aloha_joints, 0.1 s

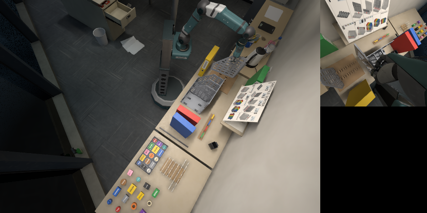R joints 32 10 89 80 73, 472 -212 1325, 18 57 -80, -19 -78 -59, 0, tips 21 62 113, 23 74 99, 4 76 105. Torso joints 761. Base. Camera -101 -1117 2286, -1 37 -93, 100 9 3
[0.554, 0.168, 1.547, 1.396, 1.277, 0.00, 0.021, 0.062, 0.113, 0.023, 0.074, 0.099, 0.004, 0.076, 0.105, 0.761, 0.000, 0.000, 0.000]

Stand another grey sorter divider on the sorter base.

[0.667, 0.155, 1.507, 1.461, 1.177, 0.00, 0.023, 0.070, 0.108, 0.023, 0.073, 0.099, 0.004, 0.075, 0.105, 0.761, 0.000, 0.000, 0.000]
